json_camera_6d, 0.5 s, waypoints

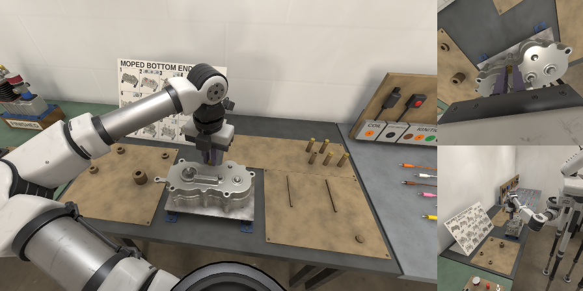R -23 39 547, 0 71 70, 93 25 -26, 12. Base. Camera 1387, 0 -70 -71
{"arm": {"position": [-0.023, 0.039, 0.547], "rotation": [0.360, -0.655, 0.665, 0.933, 0.253, -0.256], "gripper": 0.012}, "base": [0.000, 0.000, 0.000]}

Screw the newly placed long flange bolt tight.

{"arm": {"position": [-0.023, 0.039, 0.548], "rotation": [0.465, -0.622, 0.630, 0.885, 0.323, -0.334], "gripper": 0.027}, "base": [0.000, 0.000, 0.000]}
